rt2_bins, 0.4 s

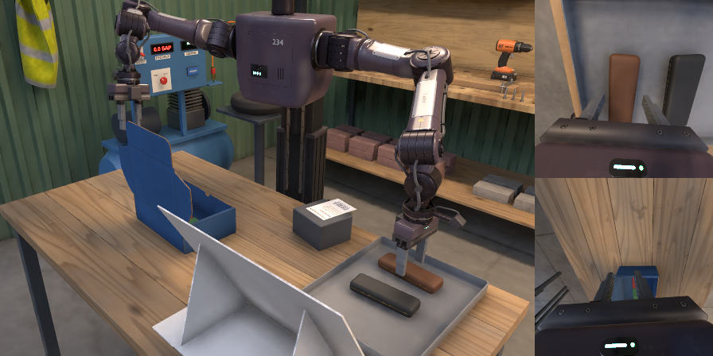R 476 -270 240, 20 10 -98, -94 29 -16, 35. L 448 574 44, 0 0 -100, 95 -30 0, 67. Base. Camera 1389 753 666, -78 -47 -41, -52 86 1

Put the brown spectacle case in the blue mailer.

0 128 128 128 128 128 128 173 128 128 109 128 128 128 99 128 128 128
